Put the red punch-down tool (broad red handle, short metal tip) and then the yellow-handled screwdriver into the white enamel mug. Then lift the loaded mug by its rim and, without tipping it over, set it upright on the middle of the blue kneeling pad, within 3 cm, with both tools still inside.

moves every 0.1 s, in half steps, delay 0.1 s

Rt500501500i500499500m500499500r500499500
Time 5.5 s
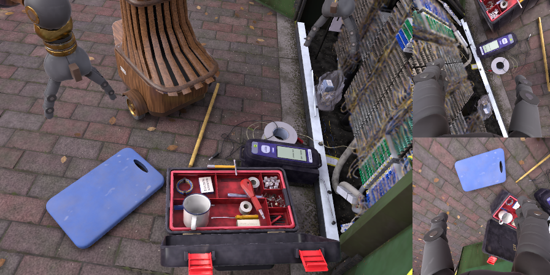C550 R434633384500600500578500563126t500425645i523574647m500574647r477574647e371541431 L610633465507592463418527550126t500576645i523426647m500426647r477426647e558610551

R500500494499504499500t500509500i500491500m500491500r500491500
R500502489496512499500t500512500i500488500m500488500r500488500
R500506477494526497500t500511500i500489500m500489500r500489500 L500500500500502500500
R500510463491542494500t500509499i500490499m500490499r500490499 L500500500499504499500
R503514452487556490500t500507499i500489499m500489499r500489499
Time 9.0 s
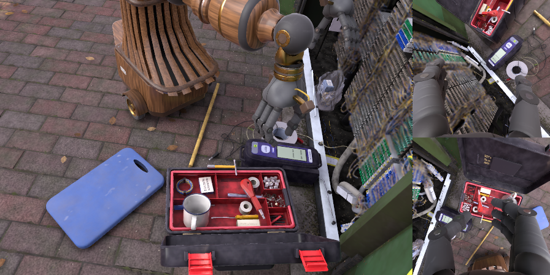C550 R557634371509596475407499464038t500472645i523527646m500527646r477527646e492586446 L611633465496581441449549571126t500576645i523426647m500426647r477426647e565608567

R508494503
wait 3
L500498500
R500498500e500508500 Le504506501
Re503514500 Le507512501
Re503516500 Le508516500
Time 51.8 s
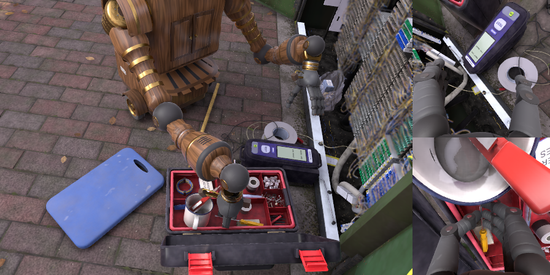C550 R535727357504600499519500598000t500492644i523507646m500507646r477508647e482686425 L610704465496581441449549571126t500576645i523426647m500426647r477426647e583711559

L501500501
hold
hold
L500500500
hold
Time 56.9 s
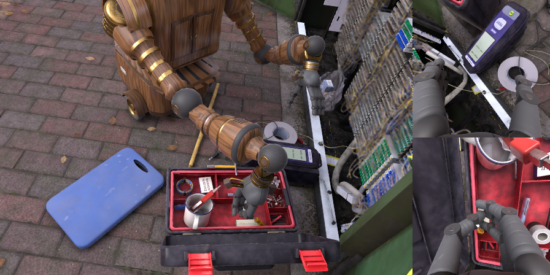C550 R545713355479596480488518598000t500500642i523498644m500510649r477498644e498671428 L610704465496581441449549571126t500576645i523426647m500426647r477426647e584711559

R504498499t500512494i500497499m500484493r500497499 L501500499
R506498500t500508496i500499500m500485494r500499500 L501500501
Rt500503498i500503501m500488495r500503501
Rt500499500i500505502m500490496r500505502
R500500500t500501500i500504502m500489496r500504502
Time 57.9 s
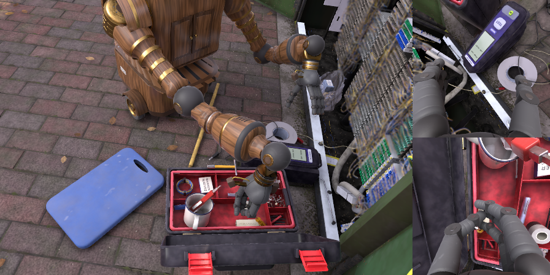C550 R546712355479595479486519597000t500500642i523497643m500511649r477497644e499671428 L611704465496581441449549571126t500576645i523426647m500426647r477426647e583711560

R497500500t500506497m500487494
R497502500t500508496i500499500m500486494r500498499
R500504500t500509495i500498500m500485494 L500498500
R500506500
R499508501t500506496i500499500m500486494r500500501
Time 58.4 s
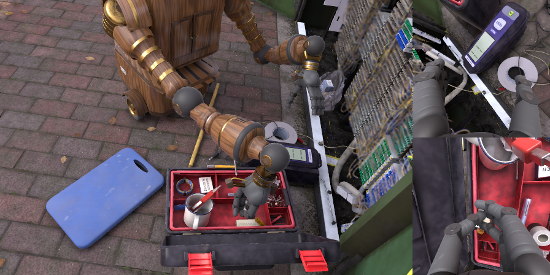C550 R545713355479595479486519597000t500500642i523497644m500511649r477497643e499671428 L610704465496581441449549571126t500576645i523426647m500426647r477426647e583711559

R500510500t500504498i500502501m500487495r500502501
R500508500t500503499m500488495
R500504500t500504498
R500504500t500504498 L500500500
R500502500t500505498
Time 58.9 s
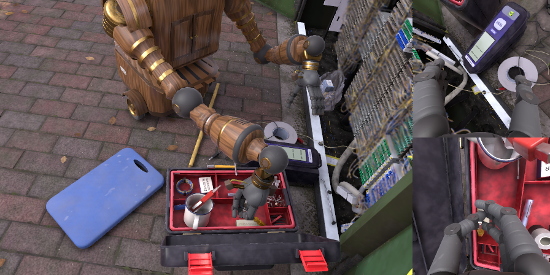C550 R545716355479595479486519597000t500500642i523498644m500511649r477499644e499672428 L610704465496581441449549571126t500576645i523426647m500426647r477426647e584711559

Rt500505497m500487495
hold
Rt500504498m500488495
Rt500502499i500501501m500490496r500501501
Rt500499500i500502501m500491497r500502501
Rt500497501i500504501m500493497r500503501
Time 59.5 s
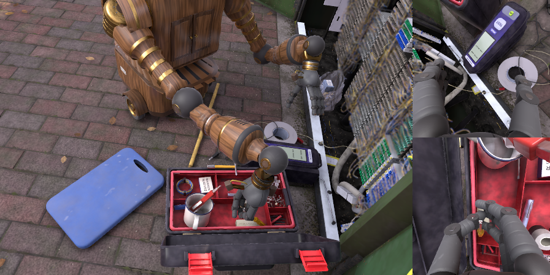C550 R545716355479595479486519597000t500499643i523499645m500511649r477499645e498672428 L611705465496581441449549571126t500576645i523426647m500426647r477426647e584711559

Rt500495501i500504501m500494497r500504501
Rt500497501m500495498r500503501
Rt500499500i500501501m500495498r500501501
Rt500493502i500498497m500500499r500507500
hold
Rt500495501r500507499
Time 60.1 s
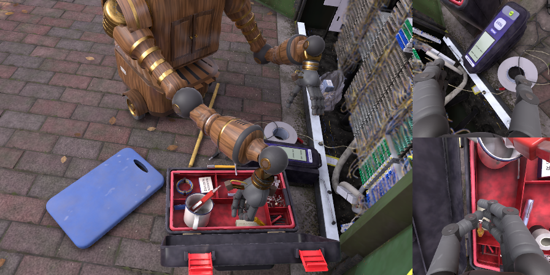C550 R545716355479595479486519597000t500493644i523501645m500509648r477505646e498672429 L611705465496581441449549571126t500576645i523426647m500426647r477426647e584711560

Ri500497496m500500499r500509500
Ri500497496r500510501
Ri500497496m500499499r500509501 L500498500
Ri500497496r500506501
Ri500497497
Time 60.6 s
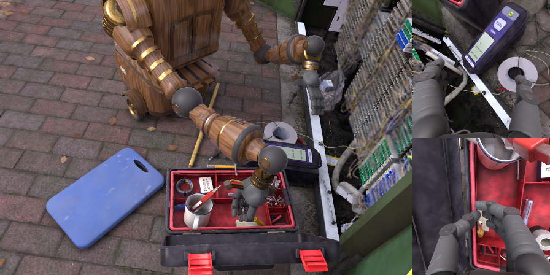C550 R545716355479595479486519597001t500490644i523497639m500509647r477517646e498672429 L610705465496581441449549571126t500576645i523426647m500426647r477426647e583711559

R503498500
hold
hold
hold
R500500500t500495500i500517509m500506500r500495500 L497498500
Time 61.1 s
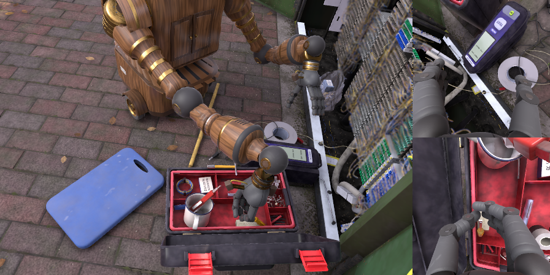C550 R545716355479595479486519597001t500490644i523495636m500508646r477519647e499672429 L611705465496581441449549571126t500576645i523426647m500426647r477426647e584711559

R503502500497498500500t500487500i500524510m500513500r500502500
R508502500493494496500i500523508r500503500
R516504501491492494500i500515503 L500500500
R518506501490492493500i500508501
R521506501487490490500
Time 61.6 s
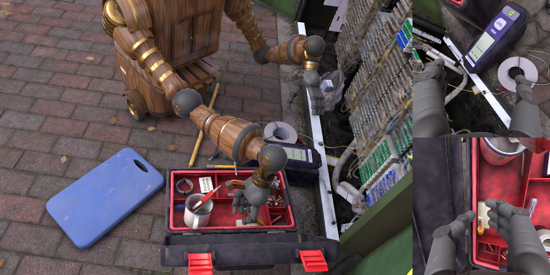C550 R548717355483595473482524595024t500478645i523519646m500520646r477521647e499676431 L611704465496581441449549571126t500576645i523426647m500426647r477426647e584711559

R521508501486488492500
R523506500486490492500
R521506499489492492500
R520508500491494494500
R517508500494496497500
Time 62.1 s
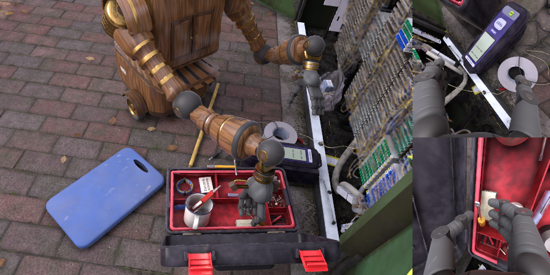C550 R554719354493592461477536590026t500477644i523521646m500521647r477521647e498683437 L611704465496581441449549571126t500576645i523426647m500426647r477426647e584711559

R514508500
R510508499499498499500
R508506500
R506506500
hold
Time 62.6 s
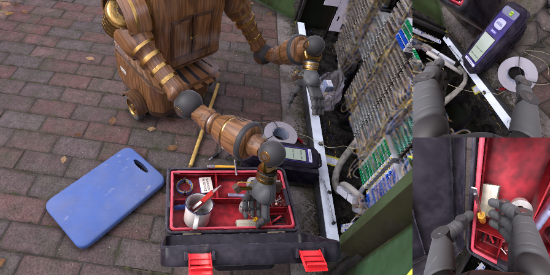C550 R557721354495591459475539589026t500477644i523521646m500521647r477521647e499682437 L611705465496581441449549571126t500576645i523426647m500426647r477426647e584711559

R501500501
hold
R500498500
hold
R499500499
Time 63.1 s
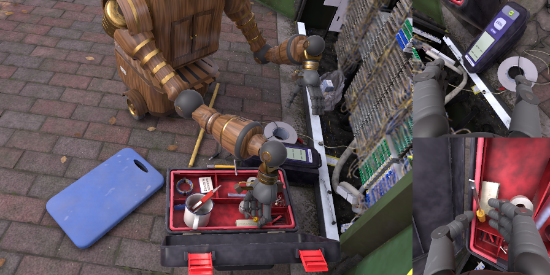C550 R558721355495591459475539589026t500477644i523521646m500521647r477521647e500682437 L611704465497581441449549571126t500576645i523426647m500426647r477426647e583711560

hold
Rt500512500m500491500
R499498499
Rm500491500
Rm500490499
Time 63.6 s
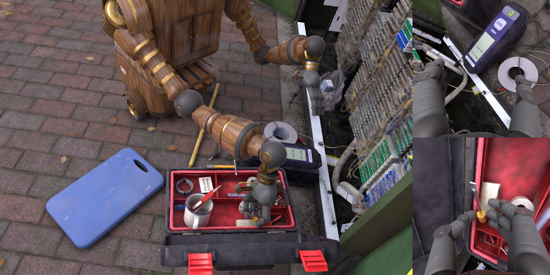C550 R557721354495591459475539589013t500485645i523521646m500515647r477521647e499682437 L611704465496581441449549571126t500576645i523426647m500426647r477426647e583711559

R503500503t500506500m500489498 L500500503
Rt500508499m500488497
R501500501t500511498
Rt500514497
Rt500515495
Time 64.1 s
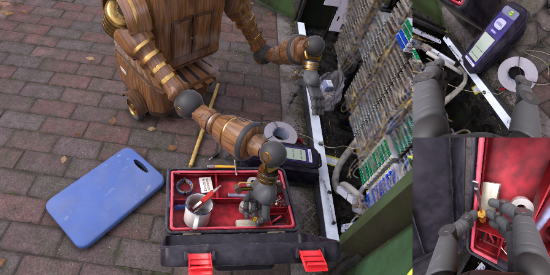C550 R558721354495591459475539589010t500487646i523521646m500514649r477521647e500682437 L611705465496581441449549571126t500576645i523426647m500426647r477426647e584711559

Rt500515493
hold
hold
L500498500
R499498501
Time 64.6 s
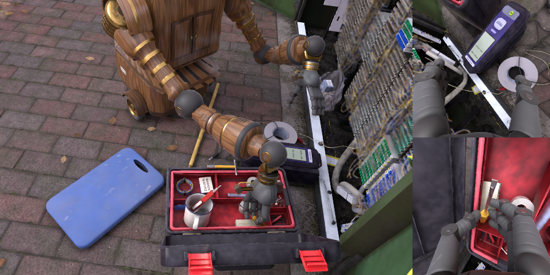C550 R557721354495591459475538589009t500492645i523521646m500519650r477521647e499682437 L610705465496581441449549571126t500576645i523426647m500426647r477426647e583711559

R500496500
R500494500
R497490503
R496486504
R493484504
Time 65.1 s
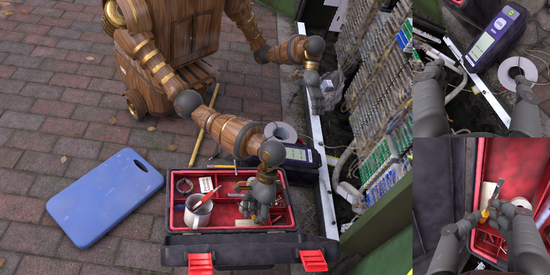C550 R557720355495591459475538589009t500492645i523521646m500519650r477521647e499683437 L611704465496581441449549571126t500576645i523426647m500426647r477426647e584711560

R492480506
R490478507
R489474506 L499500499
R487472504
R489470506
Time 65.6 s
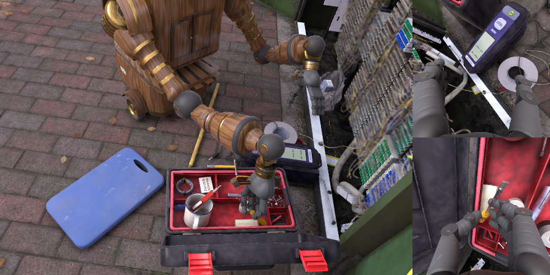C550 R554714356495591459475539589009t500492645i523521646m500519650r477521647e499685438 L611705465496581441449549571126t500576645i523426647m500426647r477426647e583711559

R492474506
R493480504
R496486501
R499490501
hold
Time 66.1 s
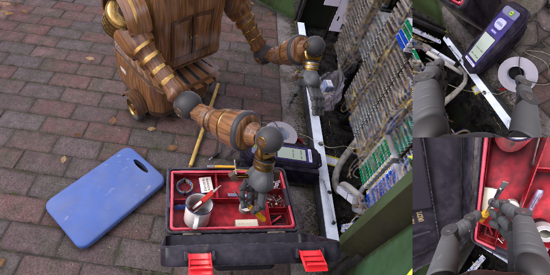C550 R553709357495591459475538589009t500492645i523521646m500519650r477521647e499685439 L611705465496581441449549571126t500576645i523426647m500426647r477426647e583711559

hold
L499500499
L499498499
hold
hold
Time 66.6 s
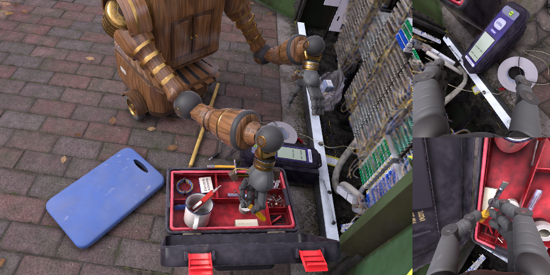C550 R553708357495591459475539589009t500492645i523521646m500519650r477521647e499685438 L611704465496581441449549571126t500576645i523426647m500426647r477426647e583711559

hold
R501500501
hold
R504498501
hold
R501498501
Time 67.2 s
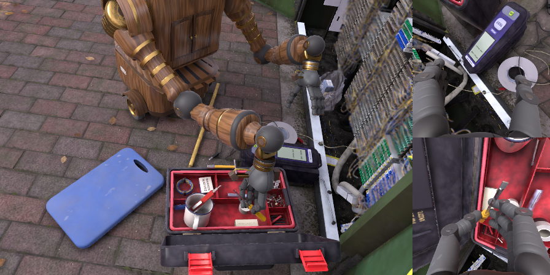C550 R553709357495591459475538589009t500492645i523521646m500519650r477521647e499684438 L611704465496581441449549571126t500576645i523426647m500426647r477426647e584711559

R499498501
R494496503499506496500
R493494501500510489500 L500500500
R490490504501518482500 L503500500
R484484507503528475500
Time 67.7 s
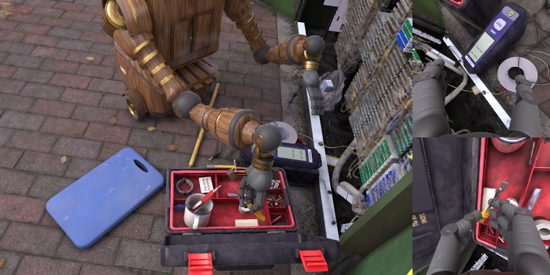C550 R551708358498591459483540590009t500492645i523521646m500519650r477521647e497687439 L610705465496581441449549571126t500576645i523426647m500426647r477426647e584711559

R477480511504536467500
R472480511506540463500
R472478511508544460500
R470478510510544459500
R469478511511544460500
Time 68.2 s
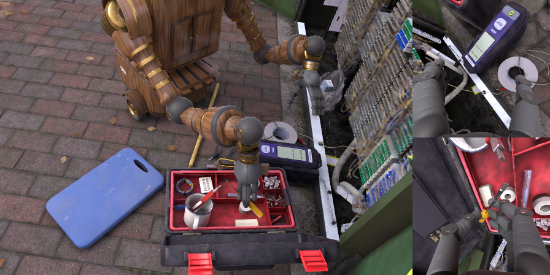C550 R546702361514591462529533590009t500492645i523521646m500519650r477521647e489695438 L611705465496581441449549571126t500576645i523426647m500426647r477426647e584711559

R468478510514544460500
R472476511517542460500
R472478511518542462500 L500498500
R470480510521542462500
R469478509522540463500
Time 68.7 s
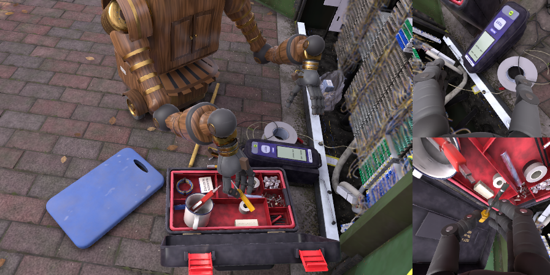C550 R538697364533588465570502571009t500492645i523521646m500519650r477521647e476701435 L611704465496581441449549571126t500576645i523426647m500426647r477426647e583711559

R470478510525540463500
R472480511528540463500
R470480510530540465500
R472482509531540466500
R473486507531540469500
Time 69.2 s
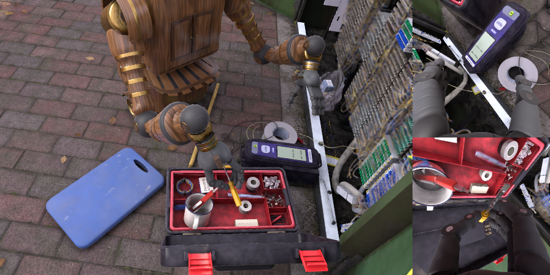C550 R530691367550581470585461536009t500492645i523521646m500519650r477521647e459704429 L611704465496581441449549571126t500576645i523426647m500426647r477426647e584711559

R476492504531542472500
R477498500532544476500
R477504497534544477500
R477506497534546477500
R476508496532546479500
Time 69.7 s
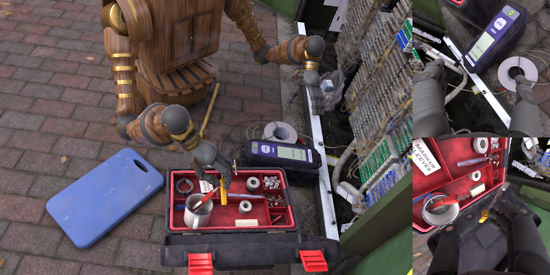C550 R524690367558577472576437485009t500492645i523521646m500519650r477521647e445705427 L611705465496581441449549571126t500576645i523426647m500426647r477426647e584711559

R476506496532546479500
R477508494535546479500 L500500500
R480508494535544479500
R482508496535544479500
R479506496535544479500 L501500501
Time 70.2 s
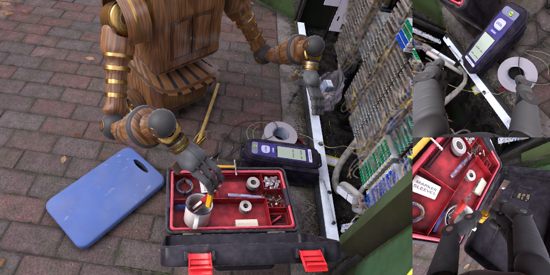C550 R517692366561574471546437437009t500492645i523521646m500519650r477521647e433705427 L610704465496581441449549571126t500576645i523426647m500426647r477426647e584711559

R476506496534542480500
R479506496530538481500
R483506497525532483500
R487504499518524487500
R492502500511514494500
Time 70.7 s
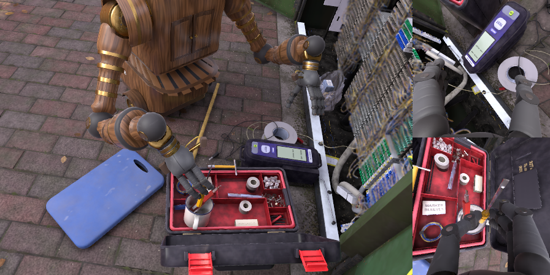C550 R512694365563572470509455411009t500492645i523521646m500519650r477521647e422703427 L611705465496581441449549571126t500576645i523426647m500426647r477426647e584711560

R494498500506506497500 L499498499
hold
L500498497
hold
Rt500495501r500511500
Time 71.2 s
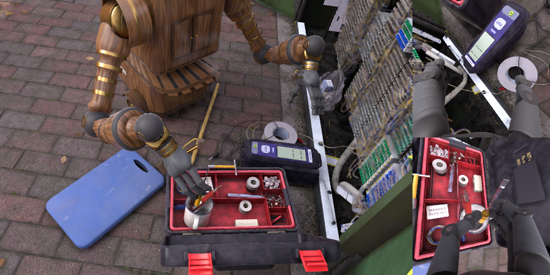C550 R511694365563572469504458409009t500492645i523521646m500519650r477521647e421702427 L611704465496581441449549571126t500576645i523426647m500426647r477426647e583711559

Rt500491501r500516502 L500500500
Rt500489501r500516502
Rt500494499r500516501
Rt500502498r500513499
Rt500511496r500512498
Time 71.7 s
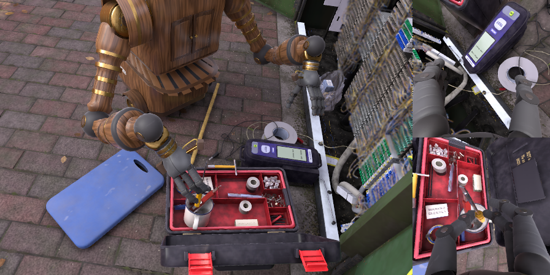C550 R511695365563572470504458409012t500479646i523521646m500509647r477540649e421702427 L611705465496581441449549571126t500576645i523426647m500426647r477426647e583711559

R500498503t500520494m500493497r500510498
R501498501t500520495
R503500500
R503500500t500505500
R503498500t500504500
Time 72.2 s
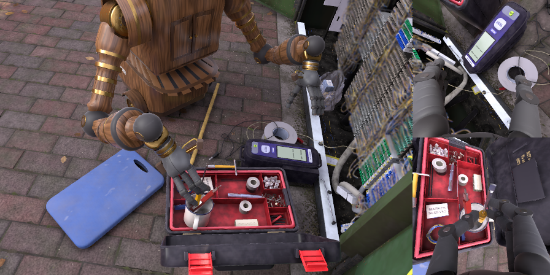C550 R511695365563572470504458409009t500489645i523521646m500516649r477552647e421703427 L611705465496581441449549571126t500576645i523426647m500426647r477426647e584711560

hold
hold
Rt500508497
Rt500510495
hold
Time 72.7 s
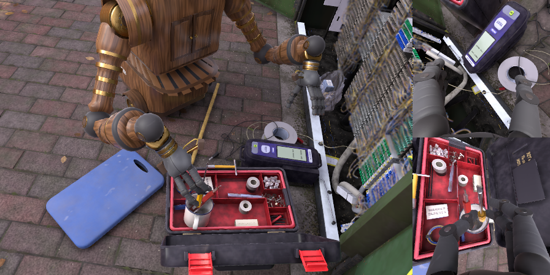C550 R512695365563572470504458409010t500487647i523521646m500514649r477552646e422703427 L611705465496581441449549571126t500576645i523426647m500426647r477426647e584711560

R494498503
R494498500 L499498499
R496500499
hold
R497500500 L499500499
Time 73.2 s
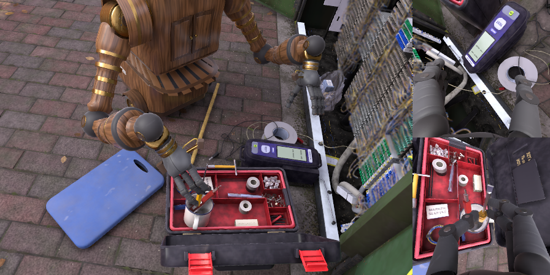C550 R511695365563572470504458409009t500488645i523521646m500515649r477552646e420702427 L611704465496581441449549571126t500576645i523426647m500426647r477426647e583711559

R499500499
R499506499503502503500
R500514497506502506500
R499524493506502508500
R499530490506504508500 L501498501
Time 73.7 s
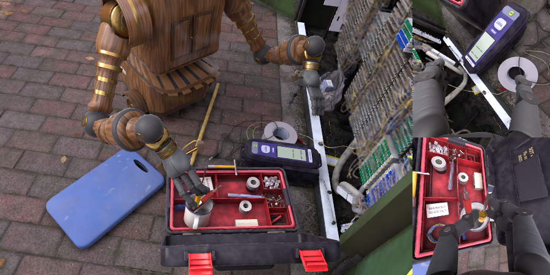C550 R511697364560574471504461408009t500488645i523521646m500515649r477552646e423703427 L610705465496581441449549571126t500576645i523426647m500426647r477426647e583711559

R497536492509504508500
R496538490507502507500
R496536490
R494532492
R493526493
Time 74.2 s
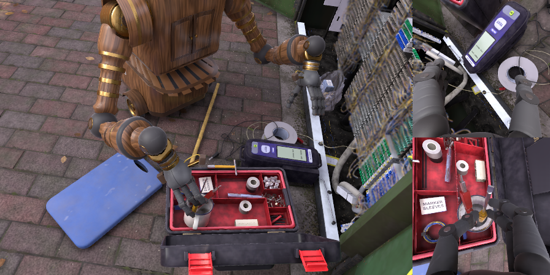C550 R509707362555579474504466406009t500488645i523521646m500515649r477552646e425705430 L611704465496581441449549571126t500576645i523426647m500426647r477426647e584711559

R496524493 L500500500
R500518494 L501500501
R501512496
R500508497
hold
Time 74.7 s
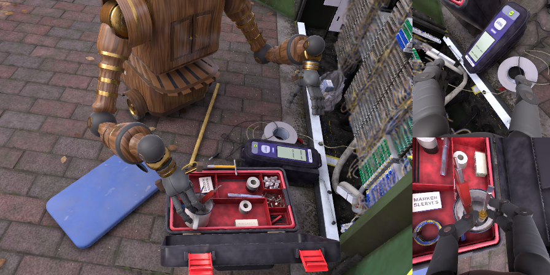C550 R509713360556579474504465406009t500488645i523521646m500515649r477552646e424706431 L611704465496581441449549571126t500576645i523426647m500426647r477426647e584711560

Rt500501500
Rt500502499
Rt500503499
R497500500t500506498 L499500499
Rt500510496
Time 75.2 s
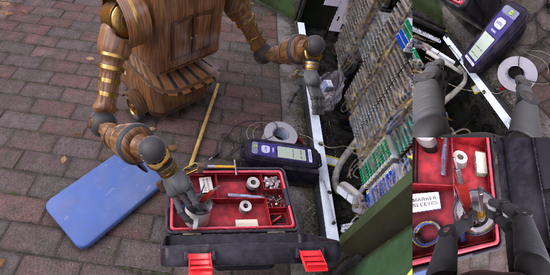C550 R509713360556579474505465406010t500485646i523521646m500513648r477552646e424706431 L611705465497581441449549571126t500576645i523426647m500426647r477426647e584711560

R497498500t500513495
L500498497
hold
hold
Rt500502499
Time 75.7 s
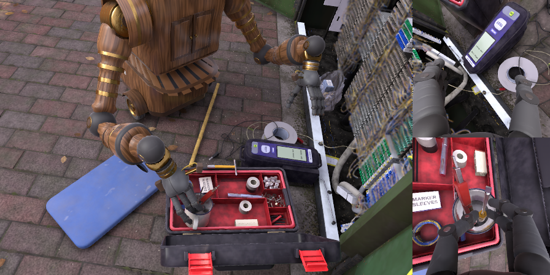C550 R509713360555579473504465406009t500488645i523521646m500515649r477552646e424706431 L611704465496581441449549571126t500576645i523426647m500426647r477426647e583711559

Rt500503499 L500500503
R504500499t500504499
R504500499t500507498
Rt500509497
Rt500512495
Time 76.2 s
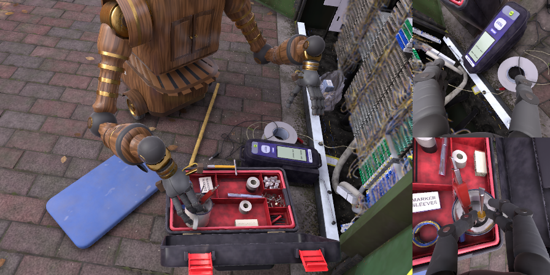C550 R509713360555579473504465406010t500486646i523521646m500513648r477552646e425706431 L611705465496581441449549571126t500576645i523426647m500426647r477426647e584711559

hold
Rt500489500m500507500
Rt500486499m500509500
Rt500488498m500508499
Rt500486499m500510500
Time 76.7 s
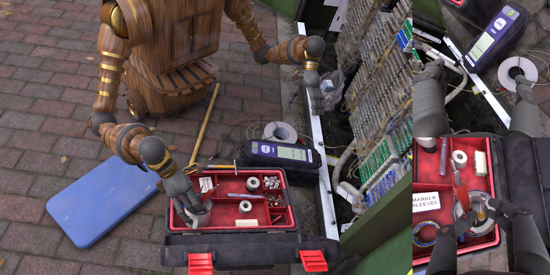C550 R509713360556579473504465406019t500480645i523521646m500517648r477552646e424706431 L611705465496581441449549571126t500576645i523426647m500426647r477426647e584711559

Rt500485500m500512501
Rt500485502m500513503
Rt500488504m500509503
Rt500494505m500506503
Rm500504502
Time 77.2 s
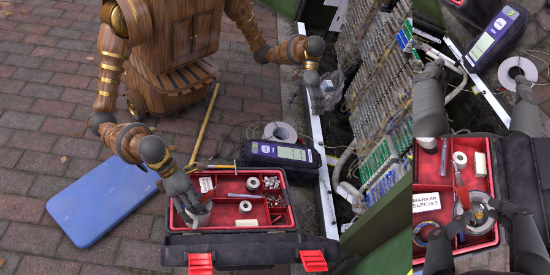C550 R509712360556579473504465406029t500474644i523521646m500520648r477552646e424706430 L611705465496581441449549571126t500576645i523426647m500426647r477426647e584711560

Rm500503502
Rm500503502
R500506500t500494502m500503502 L500498500
Rt500494502
Rm500504501
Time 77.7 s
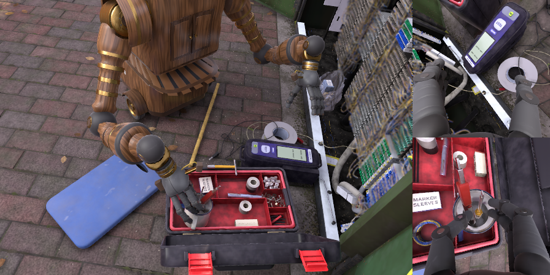C550 R509712360556579473504465406028t500474646i523521646m500520650r477552646e424706431 L610704465496581441449549571126t500576645i523426647m500426647r477426647e583711559

Rt500494503m500504500
Rm500504499
hold
R501500499m500504499e507496501 L501492501e503492503
R500486500t500493502e506482503 L500476500e501478501
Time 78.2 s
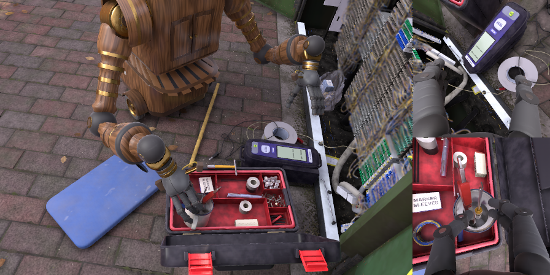C550 R509712360556579474504465406028t500475648i523521646m500521648r477552646e424706430 L610704465496581441449549571126t500576645i523426647m500426647r477426647e584710560

R500466500m500503500e504466501 L499460499e500464500
R500448500m500502501e503456497 L499450499e503456497
R500448500m500499500e503456497 L500450500e504456499
R500456500m500499499e501458499 L500456500e501458501
R500458500e501460501 L500458500e500458503
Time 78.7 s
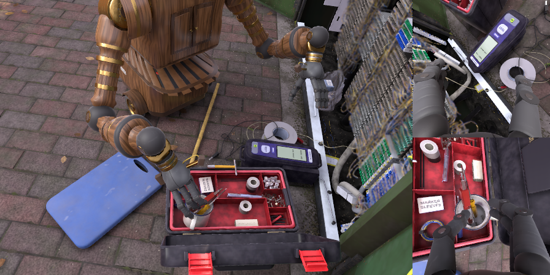C550 R509701360555579473504465406037t500469650i523521646m500523648r477552646e425695430 L611693465496581441449549571126t500576645i523426647m500426647r477426647e585699559

R500460500m500500499e501460501 L500460500e499458501
R499458501e500460500 L500458500e500458503
R499458501e500460500 L500458500e501460501
R500464500e501462501 L500464500e497462503
R500478500e500468506 L500478500e493468507
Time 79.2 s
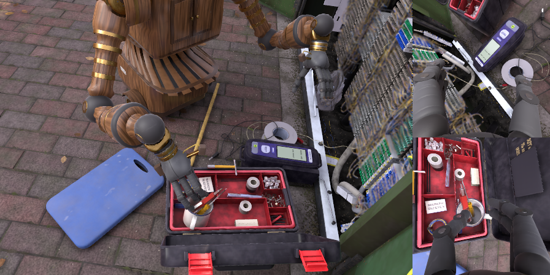C550 R509690360555579473504465406036t500469650i523521646m500522647r477552646e425684430 L611681465496581441449549571126t500576645i523426647m500426647r477426647e584688559

R500492500
hold
R500500500
hold
L499496501
